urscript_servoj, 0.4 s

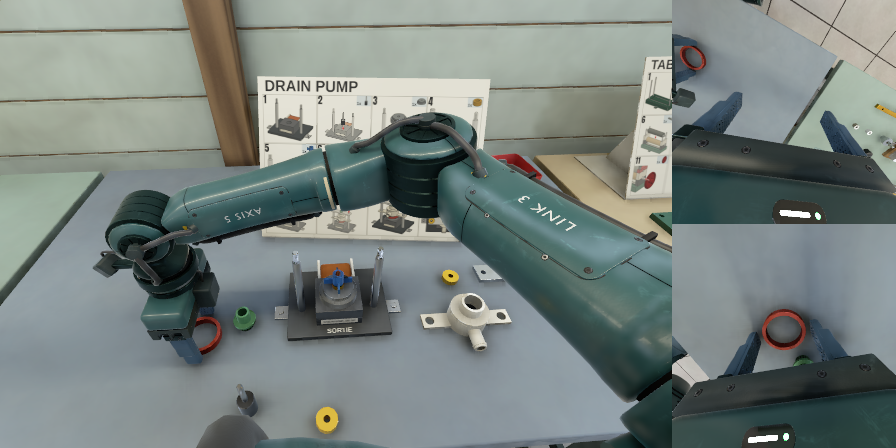R joints 88 -4 -102 78 -89 78 4, 414 102 820, -1 0 -100, 98 -20 -1, 70. L joints 105 71 -86 108 101 -106 39, 402 348 1014, 0 0 -100, 0 100 0, 110. Torso joints 329. Base. Head -16 42. Camera 110 -23 1264, 72 -20 -67, -27 -96 0
servoj([1.5364, -0.0727, -1.7780, 1.3652, -1.5557, 1.3605, 0.0705]) # right
rq_move(94) # right
servoj([1.8392, 1.2352, -1.5043, 1.8916, 1.7613, -1.8440, 0.6865]) # left
rq_move(0) # left
set_torso([0.329])
set_base([0.000, 0.000, 0.0000])
set_head([-0.2741, 0.7293])

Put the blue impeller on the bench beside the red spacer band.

servoj([1.6628, 0.0375, -1.6820, 1.4999, -1.4668, 1.4645, 0.0831]) # right
rq_move(186) # right
set_base([0.000, 0.000, 0.0002])
